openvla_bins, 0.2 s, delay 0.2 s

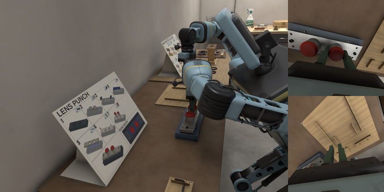R 245 -134 1248, 7 91 40, 69 -34 64, 15. L 233 63 1049, 7 91 40, 36 -40 84, 44. Base. Camera 556, -7 -91 -40

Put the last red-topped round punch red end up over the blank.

128 128 128 128 128 128 34 128 129 129 127 126 128 138 128 128 128
